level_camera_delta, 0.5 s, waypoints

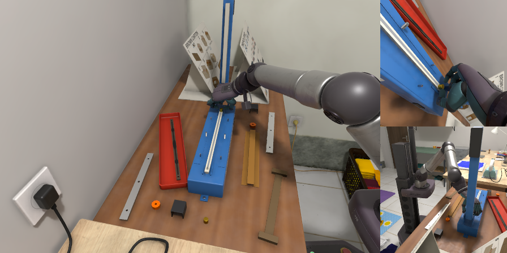R 104 519 823, 4 90 43, -98 -5 20, 10, tips 17 29 106, 18 65 108, 6 44 71, -10 41 62, -22 40 56. Base. Camera 596, -2 59 81, 100 4 0

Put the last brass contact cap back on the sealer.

R490480450499500499499t500500500i500499500m500500502r500500504l501500503 B500500500
